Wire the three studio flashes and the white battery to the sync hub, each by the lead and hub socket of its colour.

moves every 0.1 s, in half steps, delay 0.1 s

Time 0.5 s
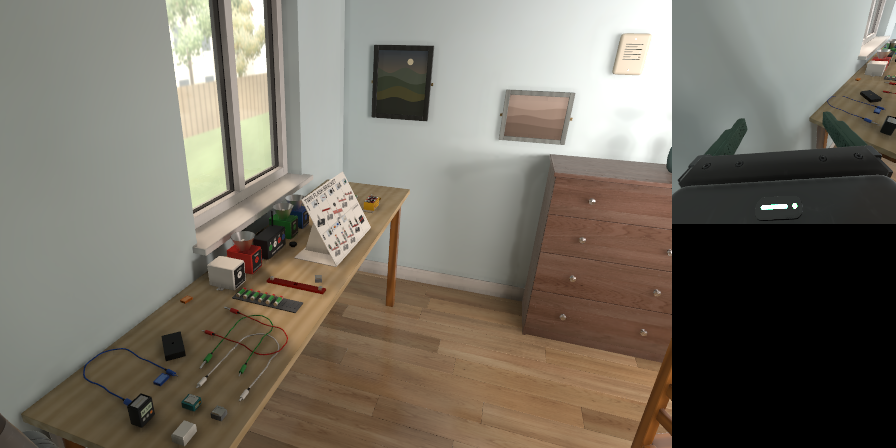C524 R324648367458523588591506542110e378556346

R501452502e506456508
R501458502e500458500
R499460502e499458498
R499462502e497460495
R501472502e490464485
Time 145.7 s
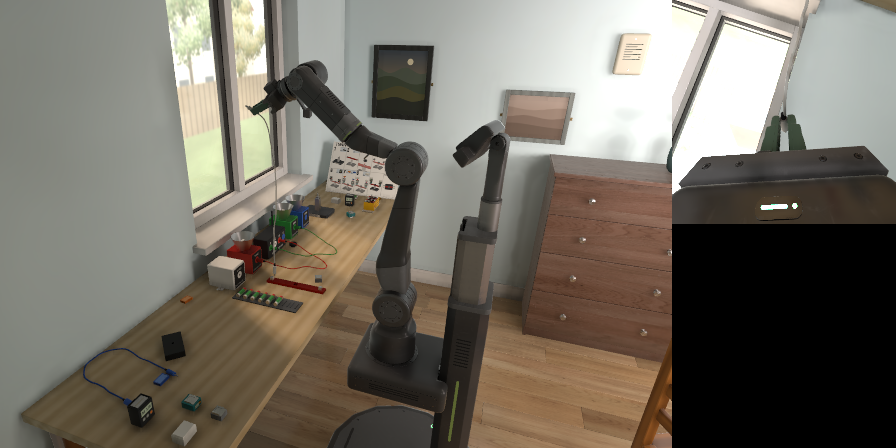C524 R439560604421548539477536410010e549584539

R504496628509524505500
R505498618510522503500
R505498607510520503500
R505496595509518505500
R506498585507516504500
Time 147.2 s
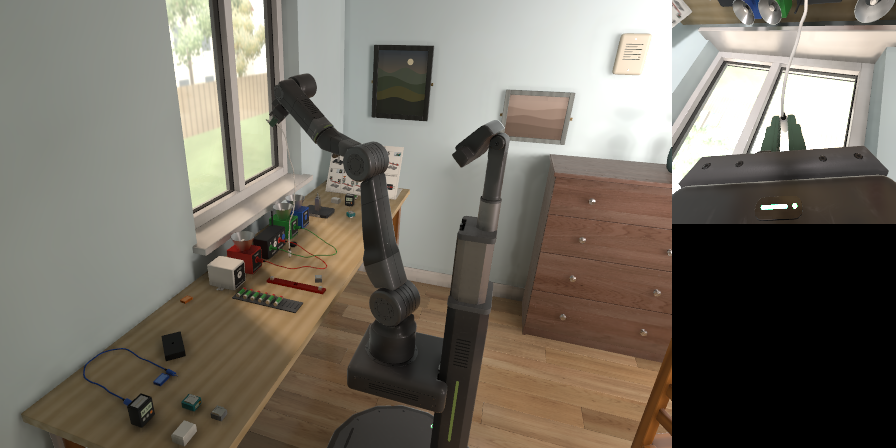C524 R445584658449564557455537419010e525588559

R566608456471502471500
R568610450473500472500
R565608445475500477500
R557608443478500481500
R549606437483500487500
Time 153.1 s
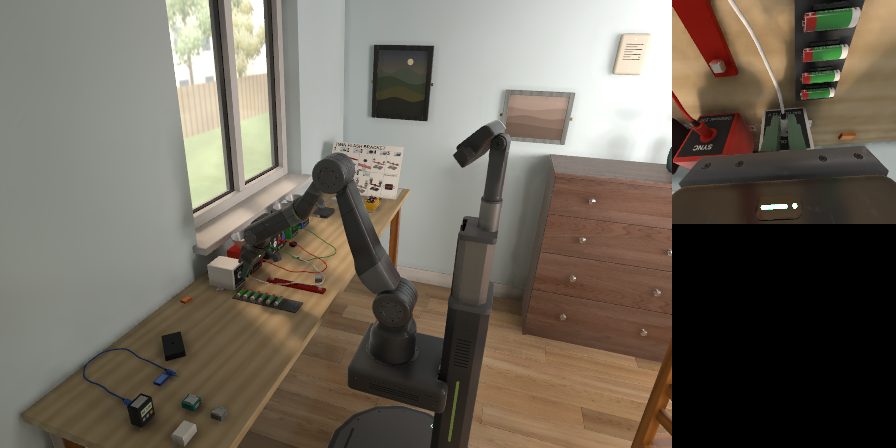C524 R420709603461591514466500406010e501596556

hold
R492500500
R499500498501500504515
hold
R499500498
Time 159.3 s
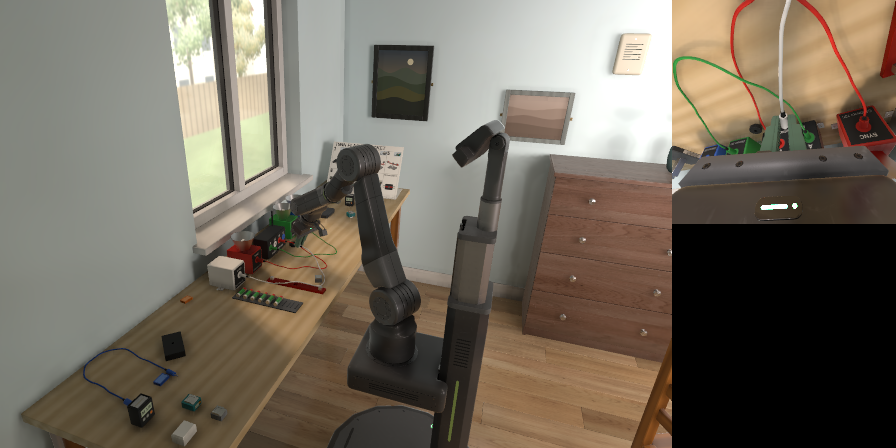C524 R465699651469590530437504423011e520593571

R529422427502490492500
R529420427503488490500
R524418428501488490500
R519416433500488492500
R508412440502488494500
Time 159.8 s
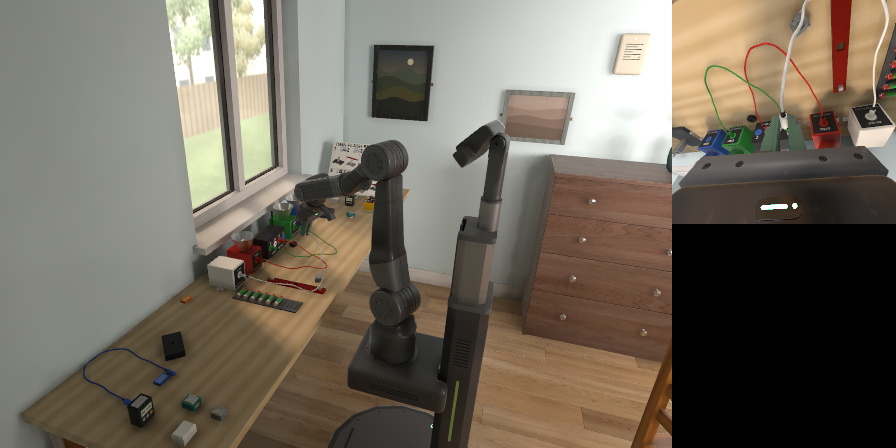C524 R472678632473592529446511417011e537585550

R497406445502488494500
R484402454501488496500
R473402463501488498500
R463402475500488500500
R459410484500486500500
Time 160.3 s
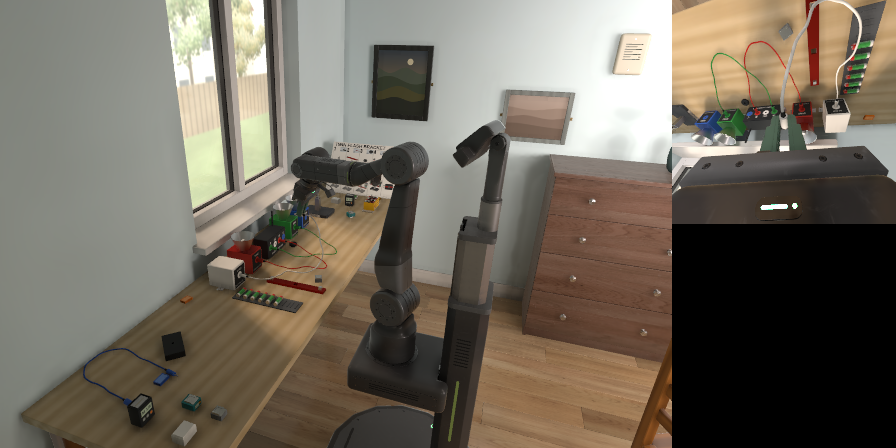C524 R469652620473592528456514411011e549584539

R469454508502486499500
R486504529505488497500
R507552543505494497500
R520582547505500497500
R526594549
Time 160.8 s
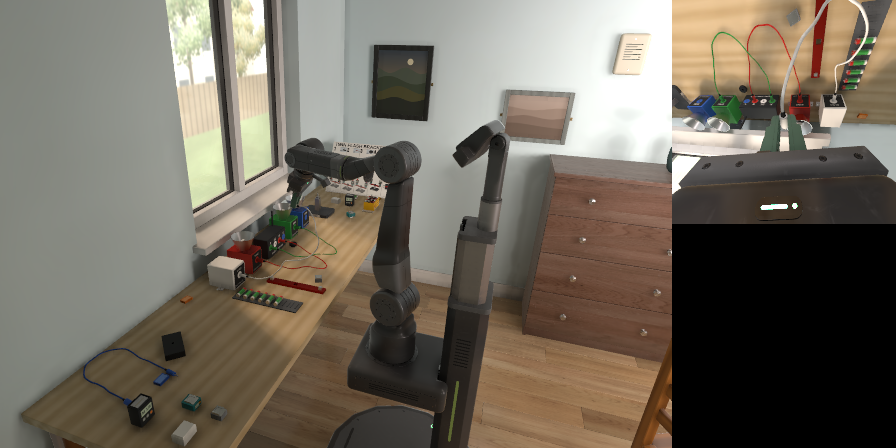C524 R465650625472592528464517408011e545584542

R524594548502500499500
R516588548502500501500
R507584550499500502500
R499576549496498505500
R492570550495498509500
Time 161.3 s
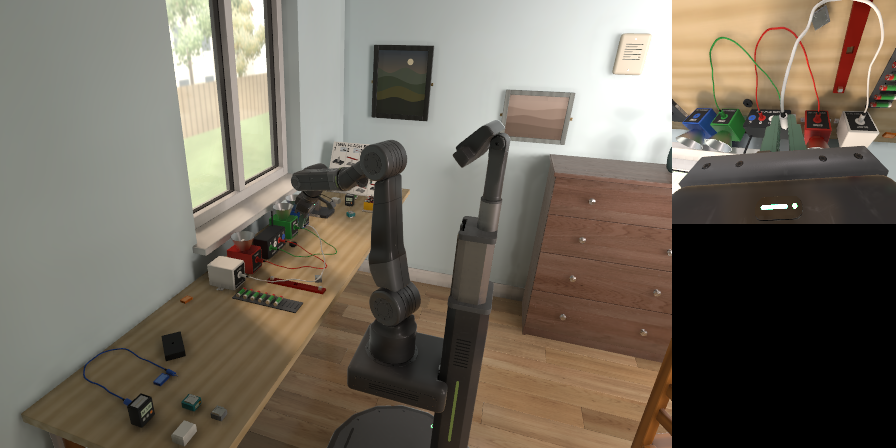C524 R469675639472592528464517408011e536585551

R486564552495498511500
R479562552494498513500
R475560551492498512500
R473558551492496512500
R472556548492496512500
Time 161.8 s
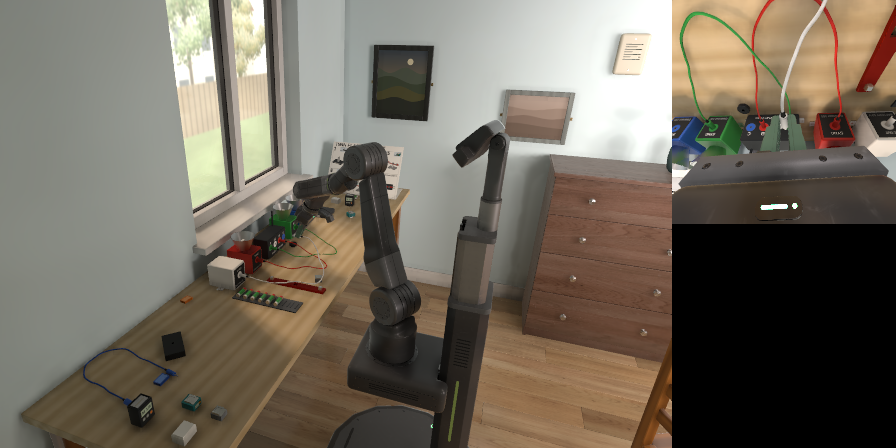C524 R464692653462590521465507407011e525590568

R474550542492498512500
R472540532495498509500
R471532523
R467528516499500502500
R468524512
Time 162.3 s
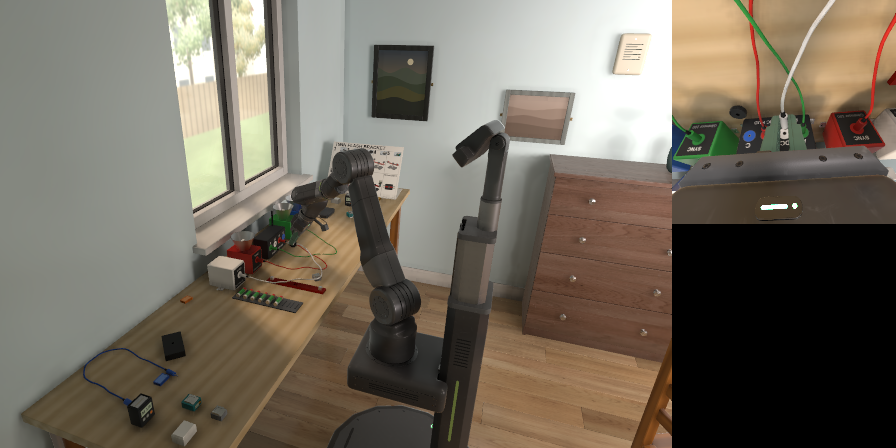C524 R456704663455588516467500406011e516599583

R475518508
R482512503
R489506501
hold
hold
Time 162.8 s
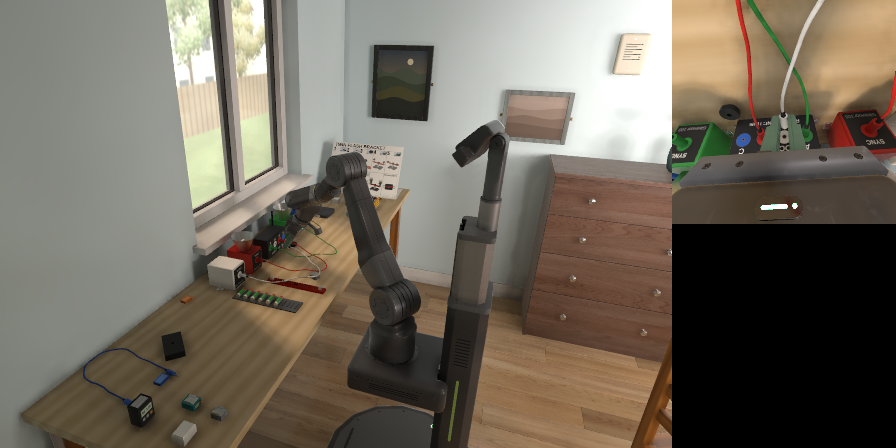C524 R450709665455588516466500406011e511603587

R501498498
hold
hold
hold
R498496499
R493496502
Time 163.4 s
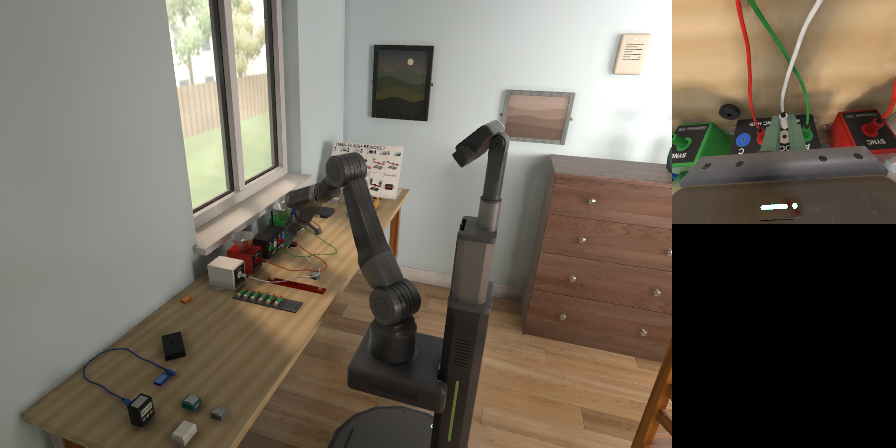C524 R450709665455588516466500406011e511603587

R491496502
R491498502
R493498504
R493498504
R491496502
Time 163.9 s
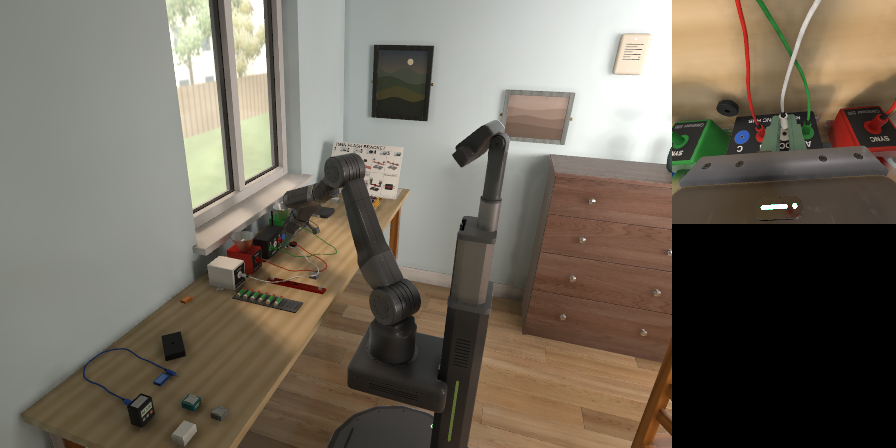C524 R448708666455588516467500406011e510604588

R491496502
R491496502
R491496502
R491496502
R491498502
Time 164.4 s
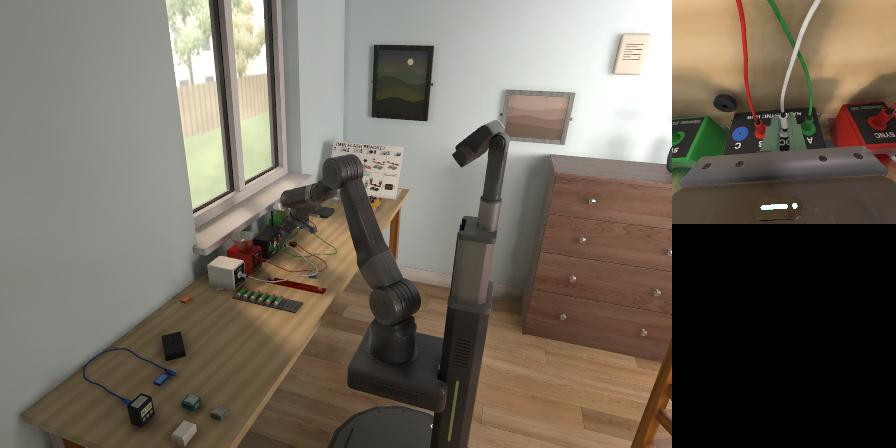C524 R445708667455588516466500406011e508605589

R491500502
R491498502
R489498503
R487498503
R484498504
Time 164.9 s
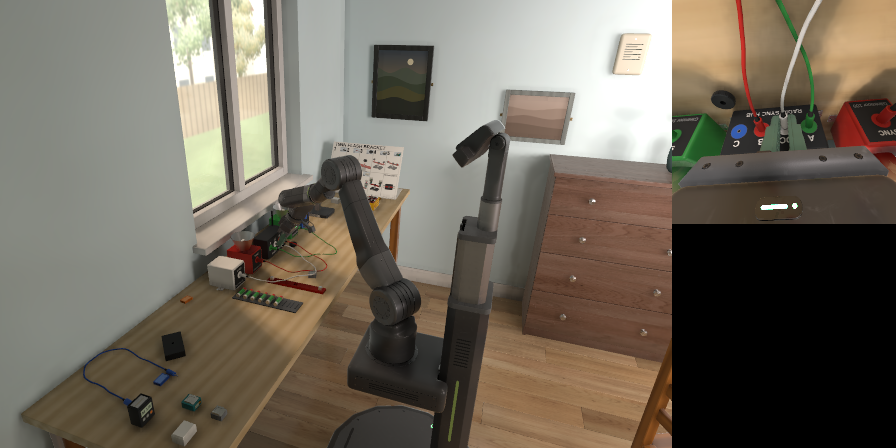C524 R443708668455588516467500406011e507606590

R482498503
hold
R489498501
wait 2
R494498500
R499498498501500502514
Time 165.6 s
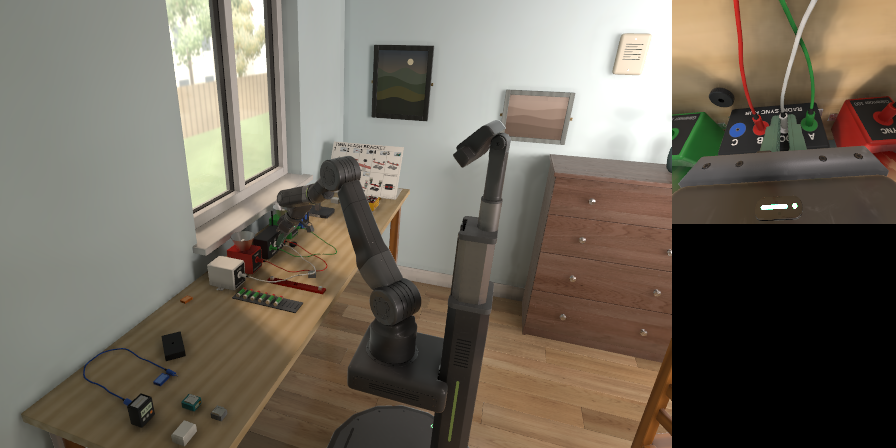C524 R442708669456588516466500406011e506607590

hold
hold
hold
hold
hold
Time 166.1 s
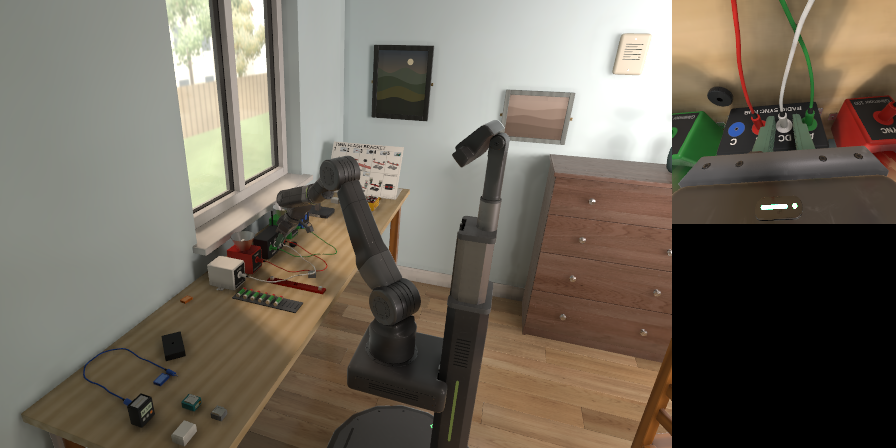C524 R441708668455588516466500406025e506607590

R503494497
R507486496
R514474494
R524460490
R532450482500498500504
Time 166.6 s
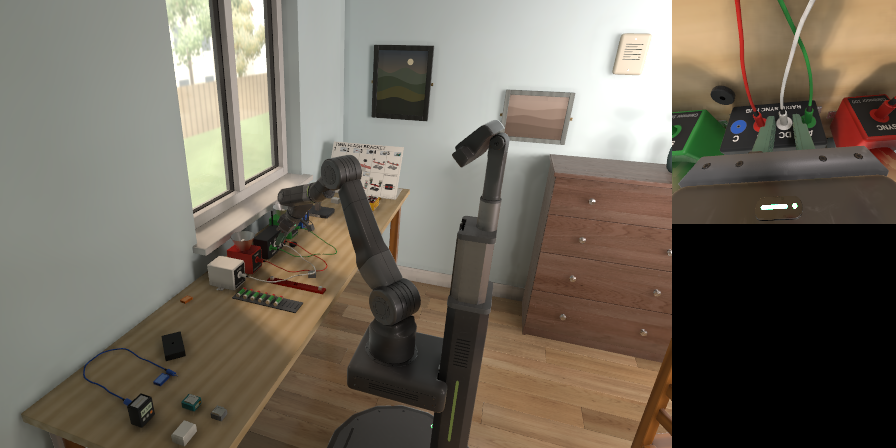C524 R443706668455588516466500406025e508605589

R548456461501490498500
R562472440501482496508
R571490424500476494500
R571504416498472493506
R572510414498472493500
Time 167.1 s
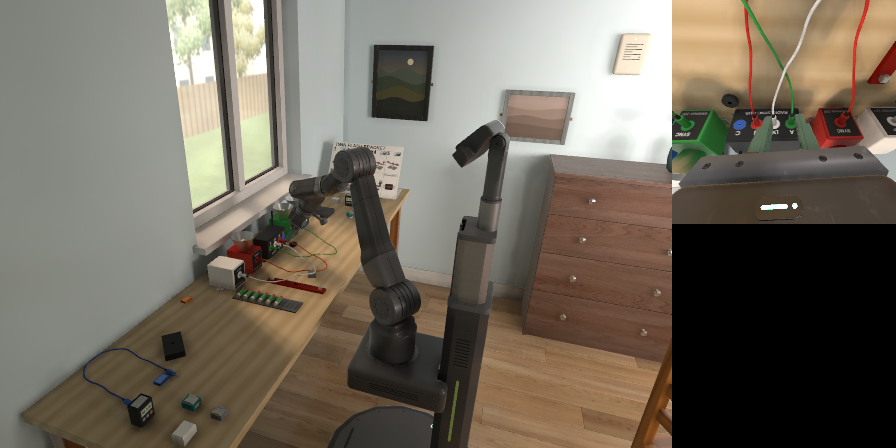C524 R457697657455589511478501403033e518596579

R574510415498472491504
R571508418500472492500
R565508425500474494500
R556508435498478493500
R546506448498484493503
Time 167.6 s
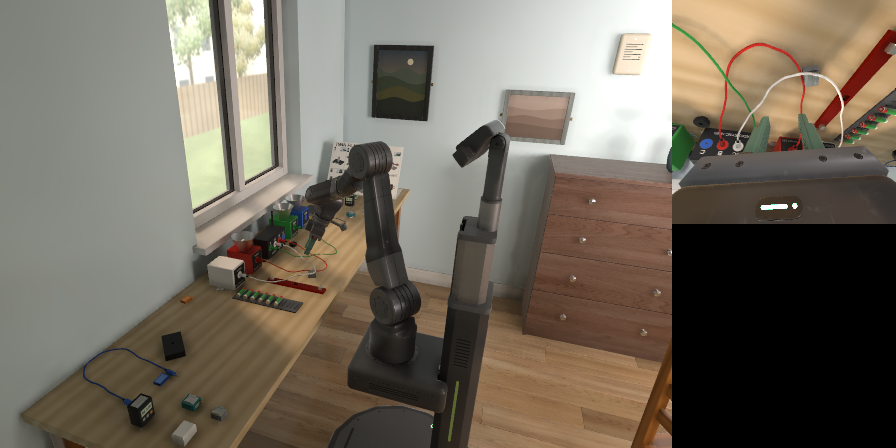C524 R476700635460591500503501400041e529589567

R531504463499488496500
R519502476501492498500
R510500488
R505500495
hold
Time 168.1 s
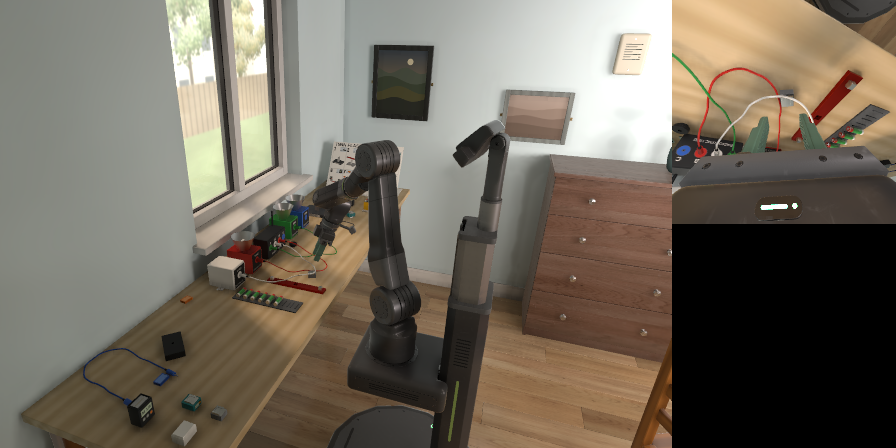C524 R483701627463593496513501401044e533587562

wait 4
R499500498
hold
hold
hold
R493508496500500500497
R484518491500502500500
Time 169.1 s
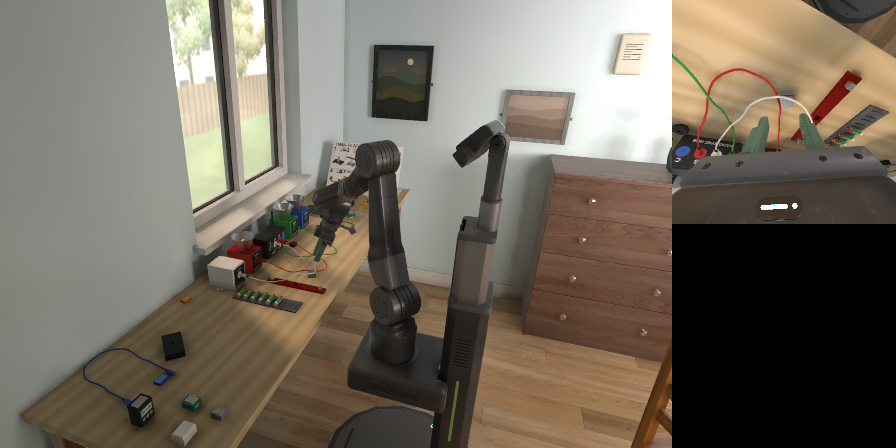C524 R483701626463593496513500401044e533587562

R473528486
R467534483500504500497
R471534486500504500497
R478530490500502500497
R483528493500502500497
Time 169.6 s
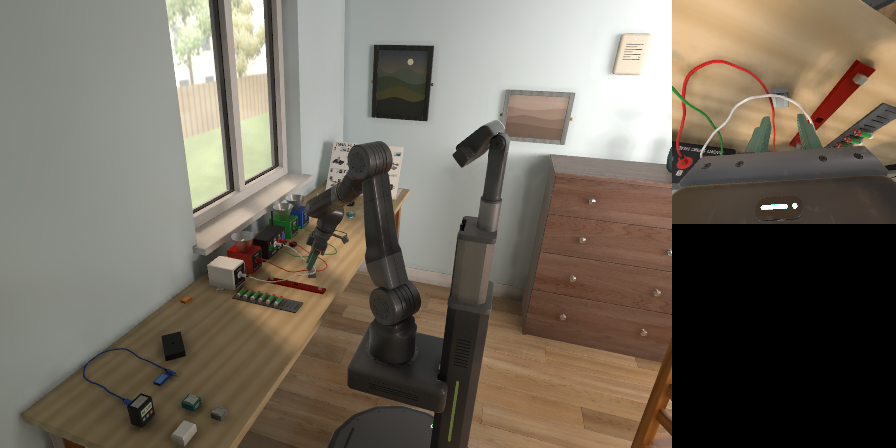C524 R476710623463593496510500401036e528589565

R487526494500502500497
R488526497500500500497
R490524497500500500497
R490524497500500500497
R493524496500500500503
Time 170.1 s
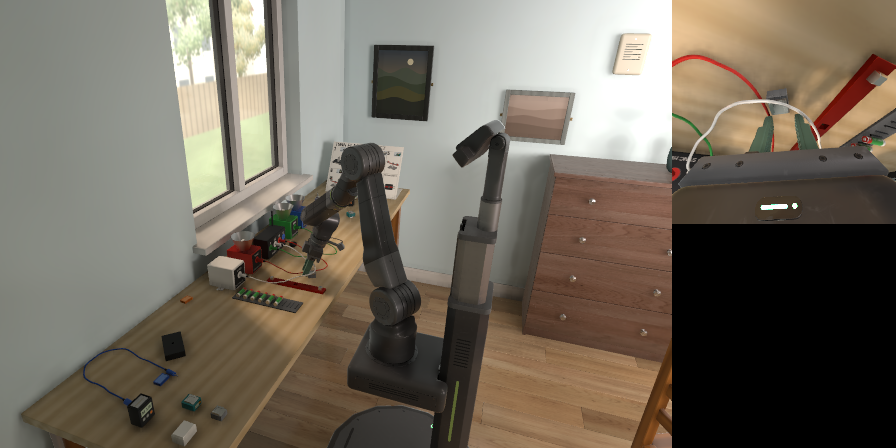C524 R473717622463593496509500400029e523591569

hold
hold
R498502499
hold
R499502504
R502502507
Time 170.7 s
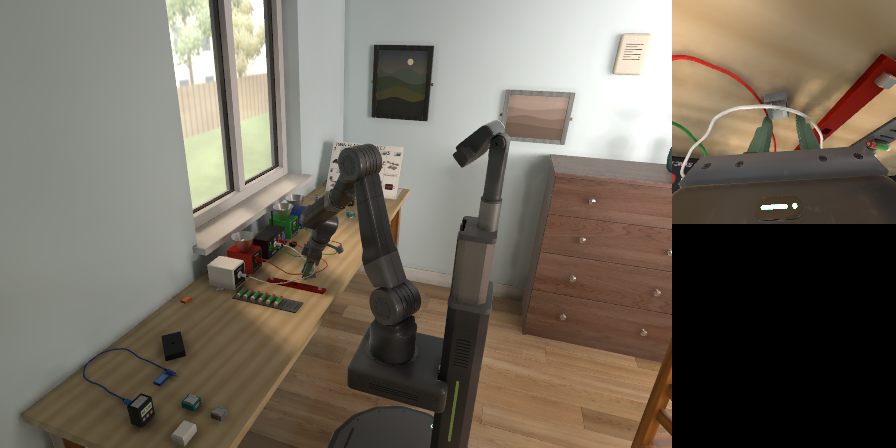C524 R472719622463593497509500400033e521592571

R509502507
R515502504
R522500504
R522502502
R523502500
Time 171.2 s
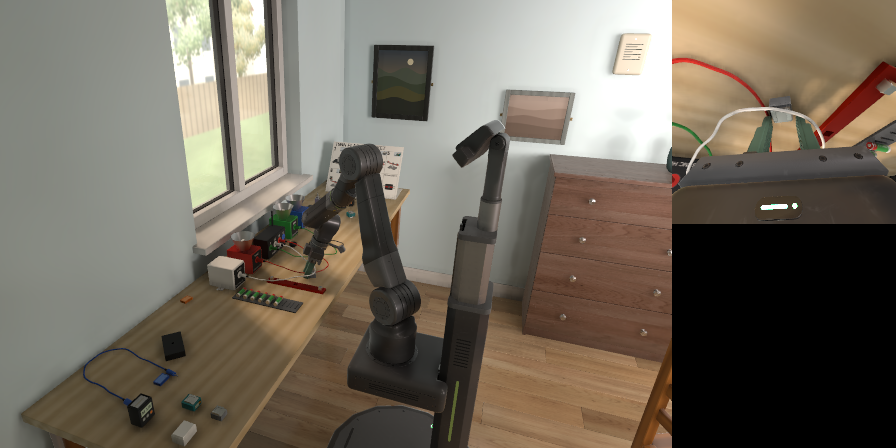C524 R474719624463593497510500400033e522592572

R523500500
R517502499498500499497
hold
R507502498
hold
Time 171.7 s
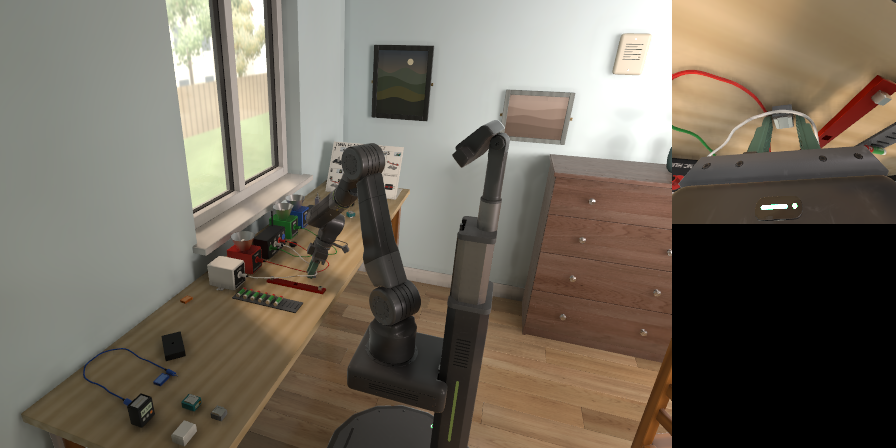C524 R477719624462592496510500401033e523592572

R507502496501502498497
hold
R507502496499500498497
hold
R507502498499500498497
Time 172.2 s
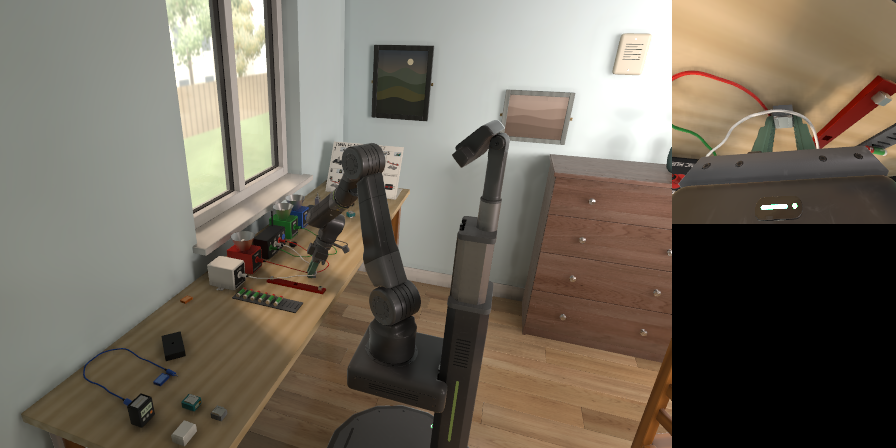C524 R477719624462592497510501401026e523592572

hold
hold
R507502496499502498500
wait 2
R501492496
R495484496
R492474498499506498500
R494468498500510500500
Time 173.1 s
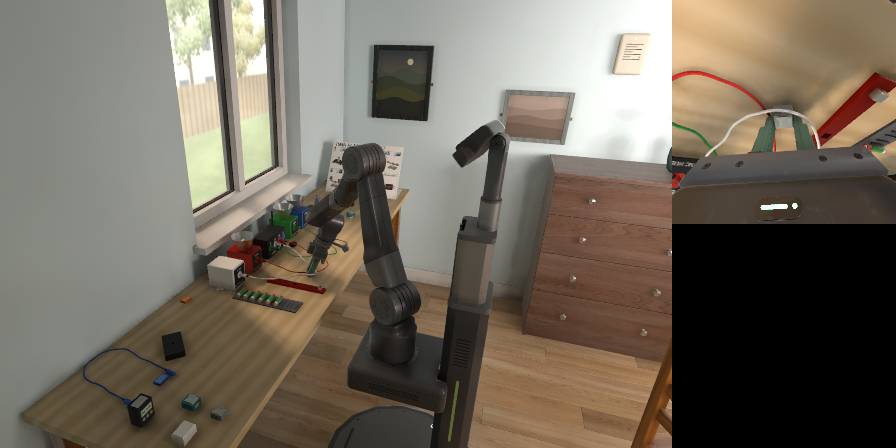C524 R477718624462593497510500400026e524592571

R498458499500518500500
R500454500500524500500
R504460499501532498500
R509476496499536498500
R512490493499538496500
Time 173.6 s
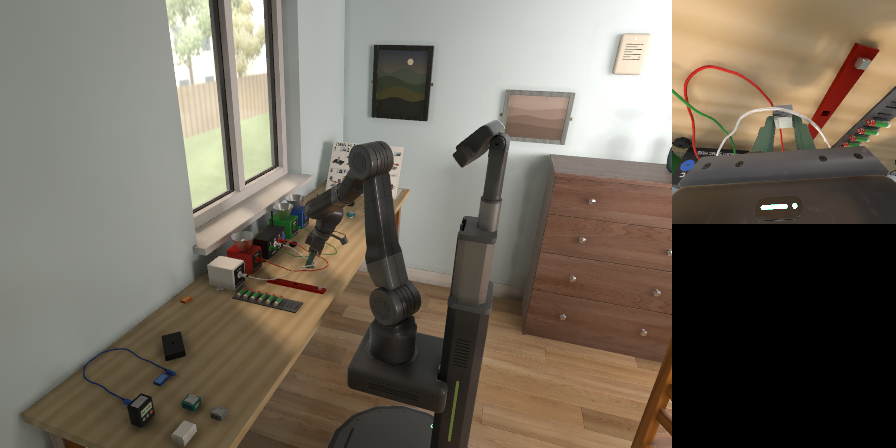C524 R476708624463593503491500400026e529588563

R512496493499538496500
R515498492499538496500
R515500492497538497500
R515500490497538495500
R517500490497538495500
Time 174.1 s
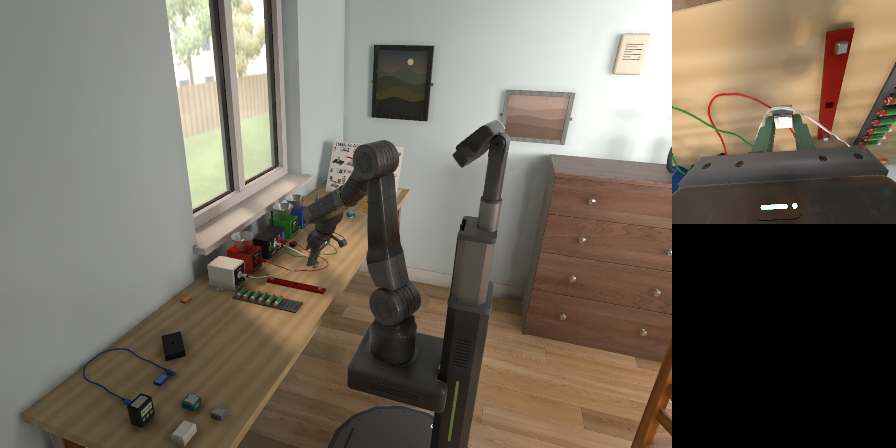C524 R479706623469594514457499410026e531587557

R518500488499538496500
R522500487499540498500
R523500486501540498500
R528502483501540498500
R531502479501542498500
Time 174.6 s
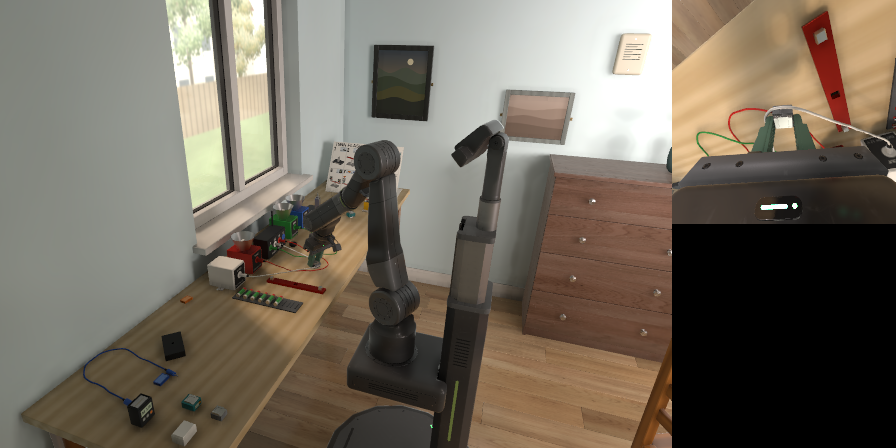C524 R481706623477594524429500430026e533586553

R533500478499542498500
R536502477499542498497
R540504474497544497500
R543504471495546495500
R546508467496548493500
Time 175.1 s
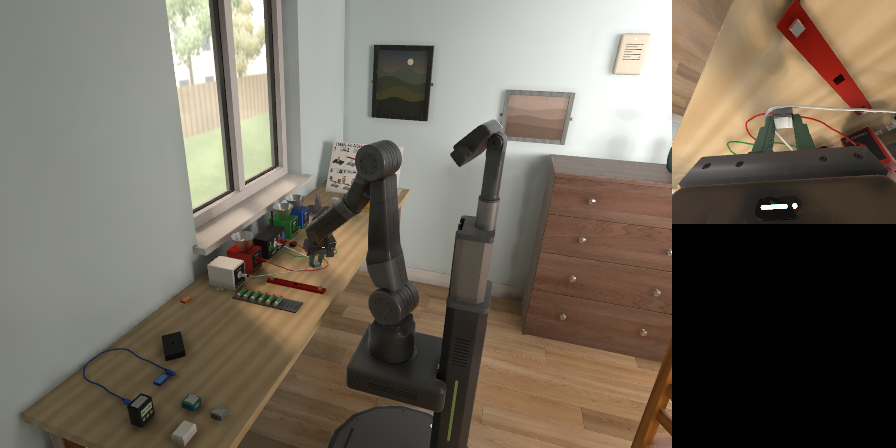C524 R483706622481592535410498456025e534585551

R504496495500500500500
R503494497499492498500
R518498486495506495500
hold
hold
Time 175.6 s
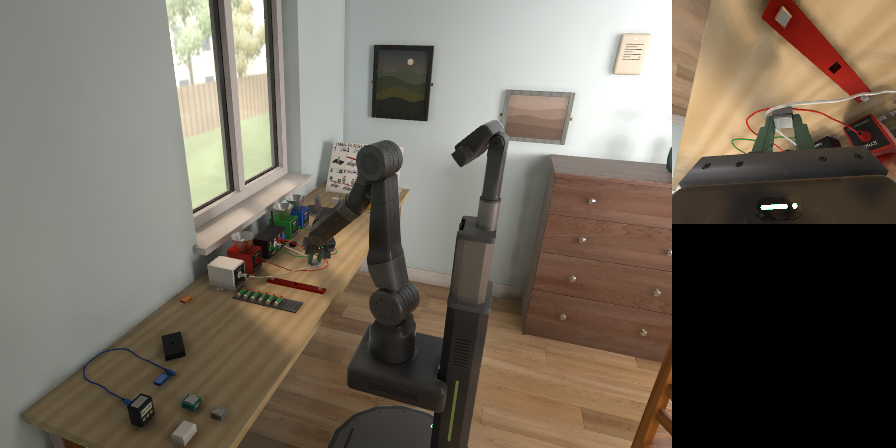C524 R481705623478589540408495461025e534585551

hold
R518502486
R518502488494506492500
R516504488
R515504490
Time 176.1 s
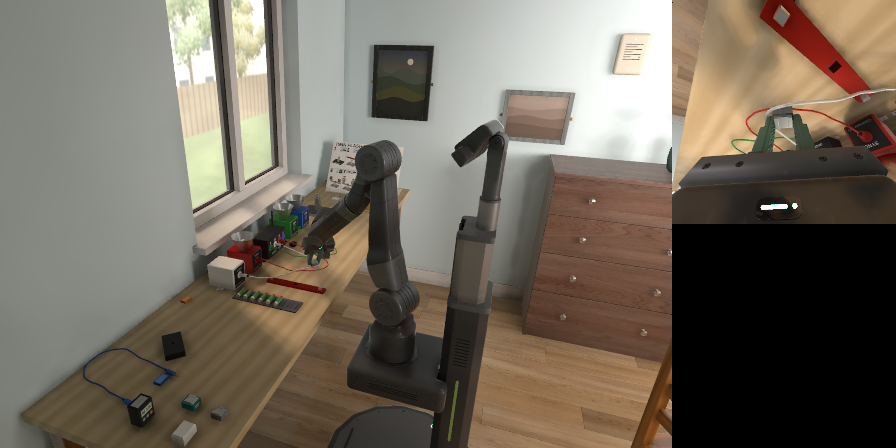C524 R481705624479590539408495462026e533585551

R513502489
R513500491
hold
R510502493
R510502493
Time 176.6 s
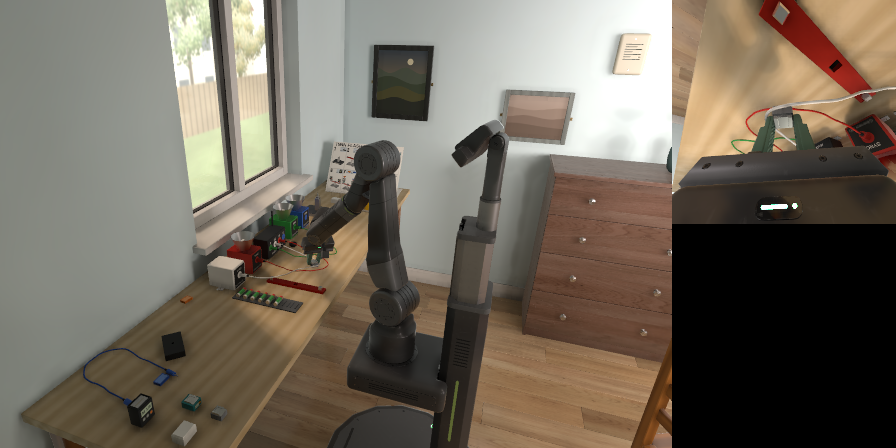C524 R481705624480590539407496462026e532586552

hold
hold
R503500497497504495496
R495500503
R488502505
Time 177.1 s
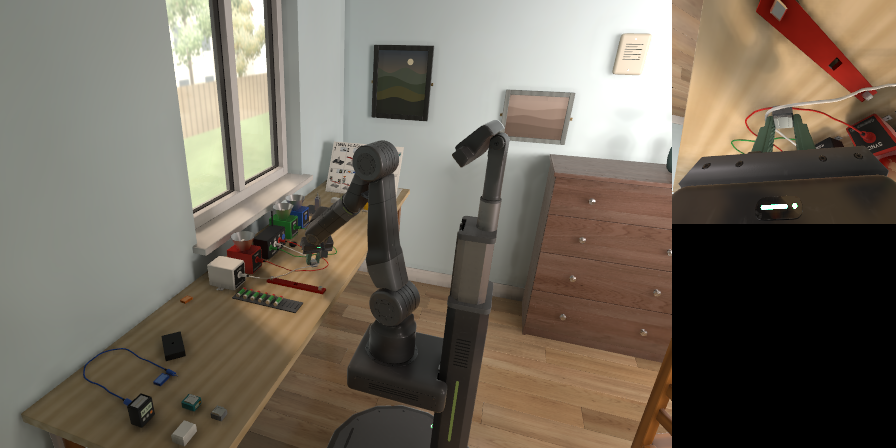C524 R480705625481590538407496463026e531586553

R483500508
R480498513
R479496515500502500500
R485490510498506499500
R490482506498510499500
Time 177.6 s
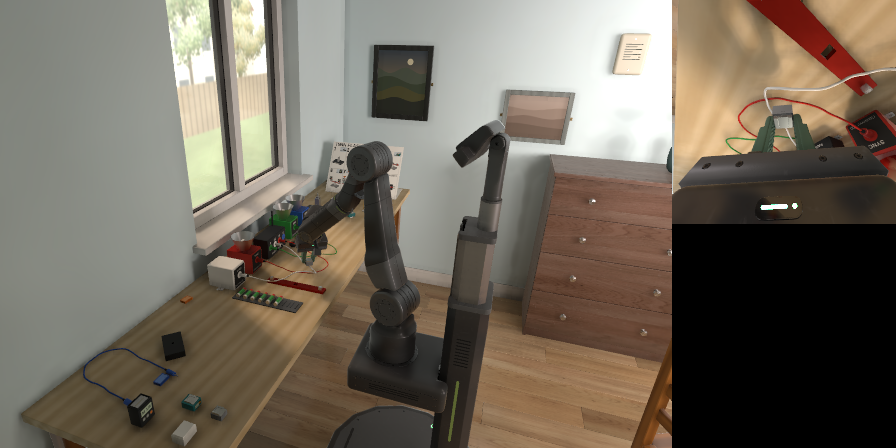C524 R475705628484591538406497466026e527587555

R497476503498512499500
R500474500499514498500
R502472499497516497500
R503472497497516497500
R503472497497516497500
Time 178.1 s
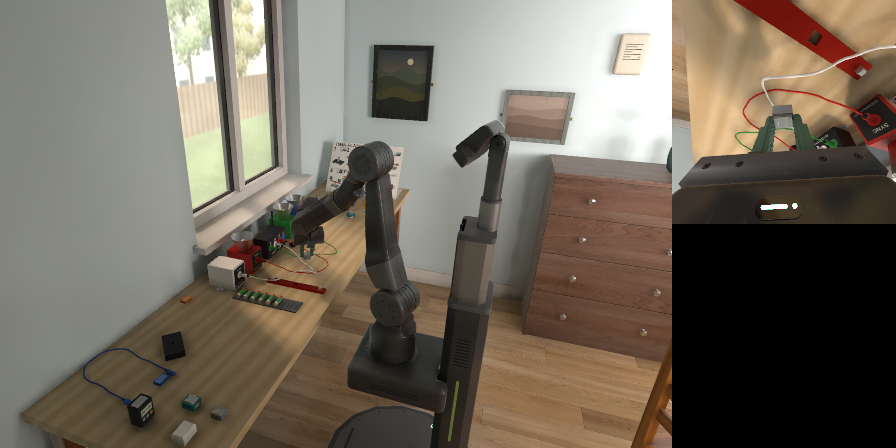C524 R475699628490592537402498478026e528587554

R503472497499516498500
R502472499499514498500
R502474499497514497500
R502480499497512497500
R501486498499508498500
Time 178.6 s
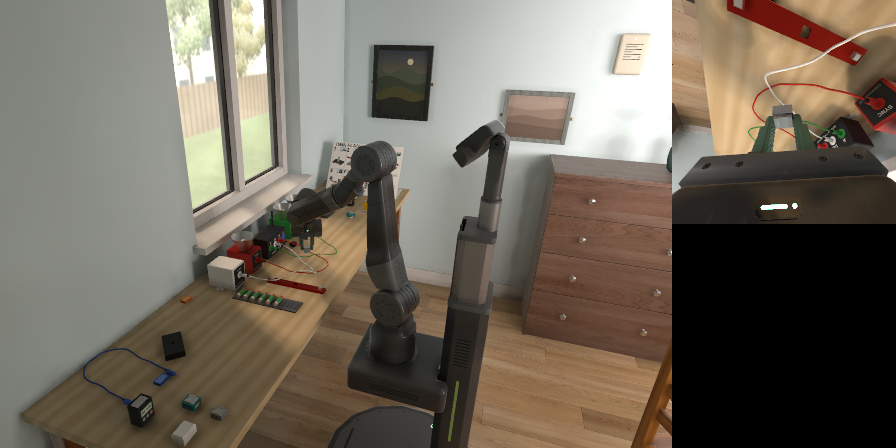C524 R475692628498593536400500492026e530586552

R501492498
R501494498500502500500
hold
hold
hold
R510502493
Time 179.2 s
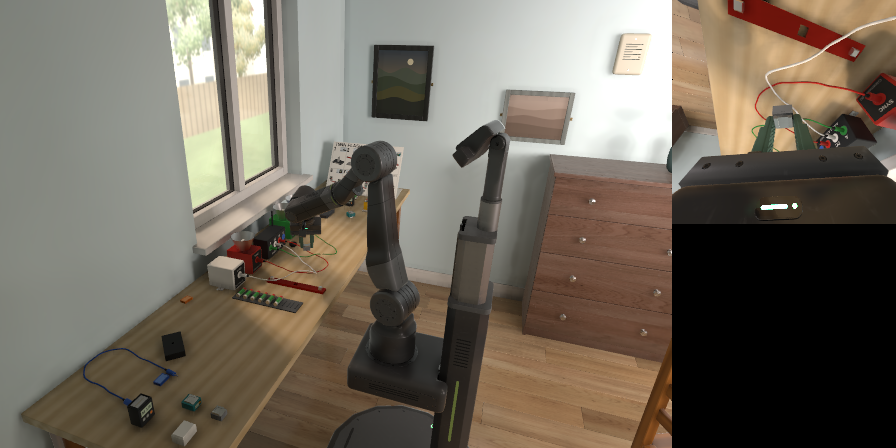C524 R475690628499594535400501495026e530586552

R523504484
R537504473
R547508465
R551518460
R550528462
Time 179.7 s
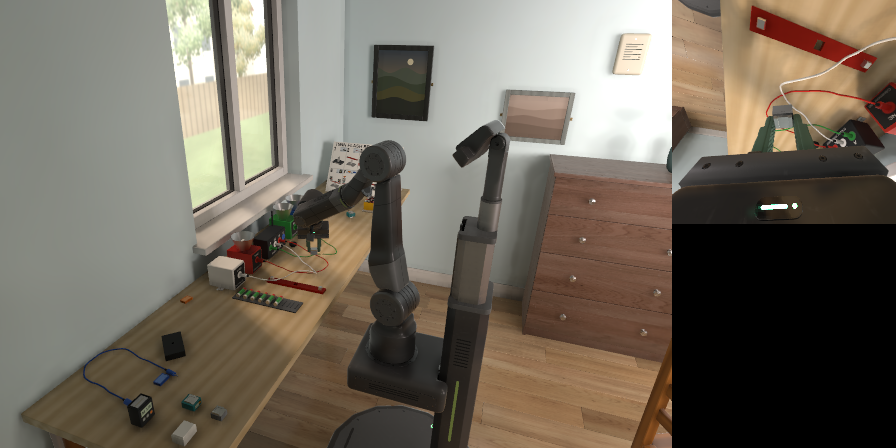C524 R484692622499593536400501495026e536585548

R535542472
R519554484
R505562495
R501560498
R501554498
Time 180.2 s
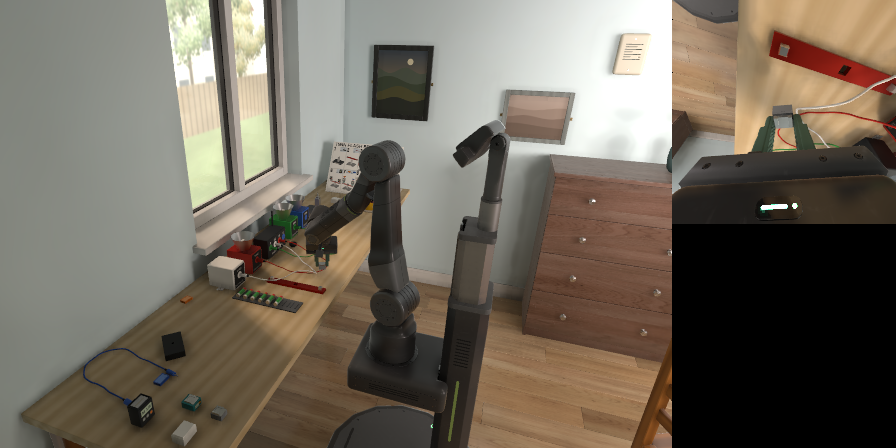C524 R490706617500594535400501495026e535585548

R501546498
R500534500
R501524498
R501518498
R500518500
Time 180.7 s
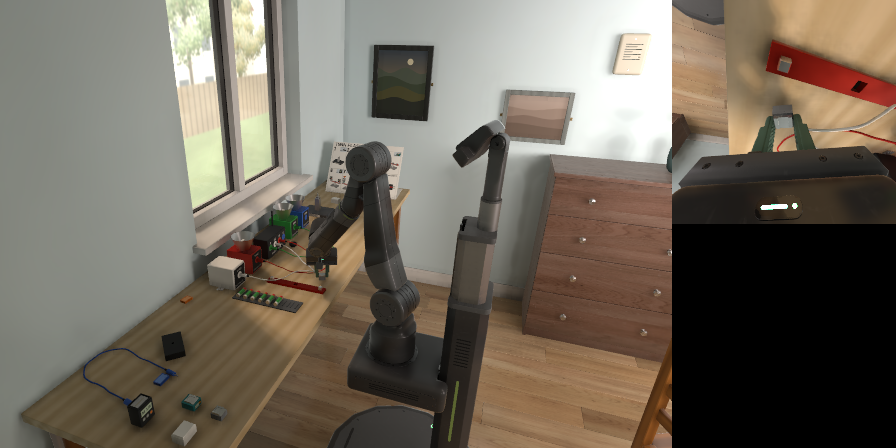C524 R490716617499594535400501495026e526587555

R502518501
R502514499500500500510
R501508498500500500507
hold
hold
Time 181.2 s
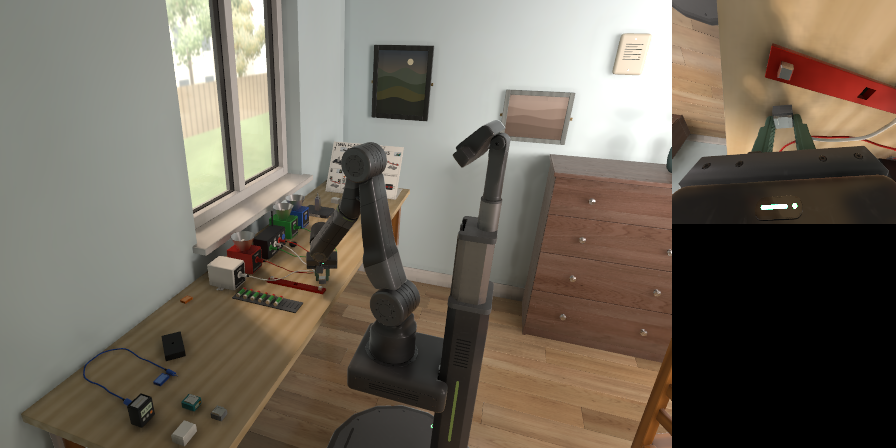C524 R490719617499593536400501495026e523588557

hold
hold
hold
hold
hold
hold
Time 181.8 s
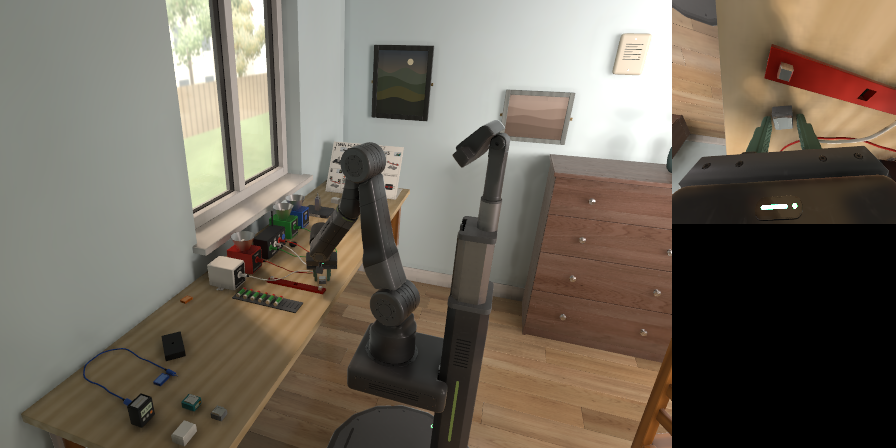C524 R490719617499594535400501495033e523588558

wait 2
R501486496
R500470492
R502450486
R502436480
R499418473500496500500
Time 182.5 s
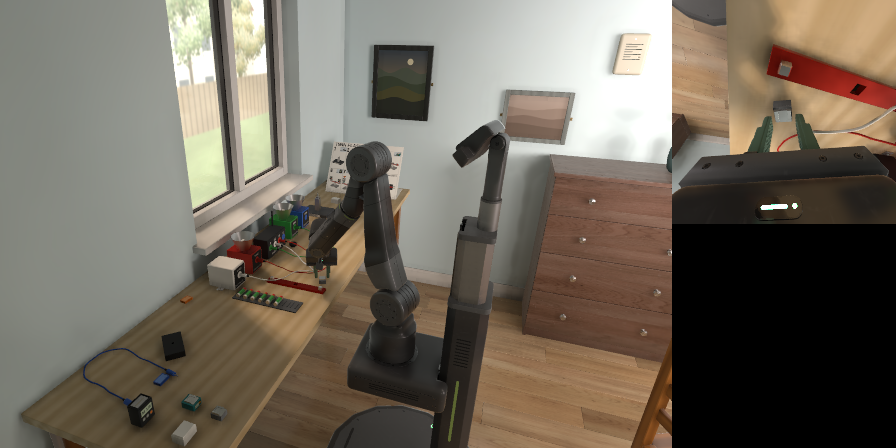C524 R490713615499594535400501495033e528587553

R498410470501490498500
R493430471499480496500
R489458474498470493500
R485476479498464491500
R484482481498464491503
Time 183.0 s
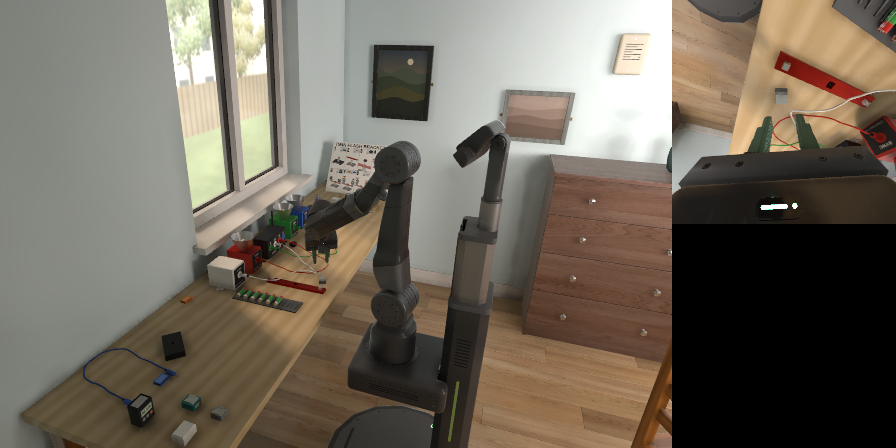C524 R489695608497594535402504481033e545584541

R484486481498464493500
R484486481498462493500
R485484479500462494500
R485482479500464494500
R484484481500464494500
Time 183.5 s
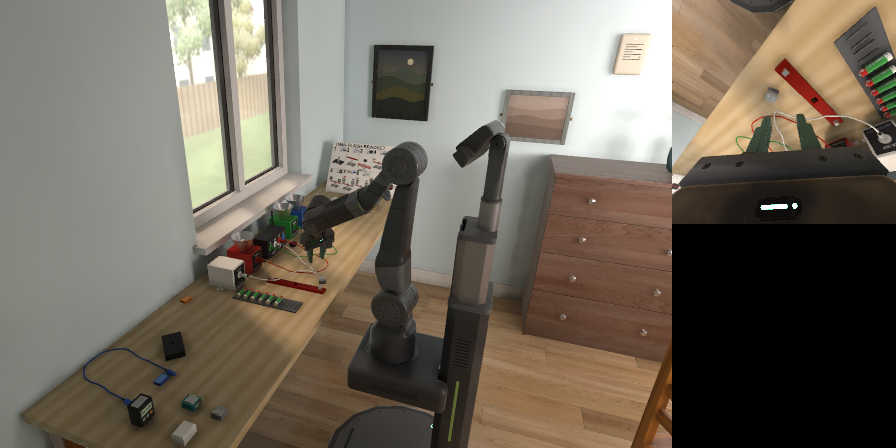C524 R485691603492594532415510448036e550584538

R484484481502464494500
R484484481502464494500
R484484481502462494500
R483484481501462496500
R485482479503464497500
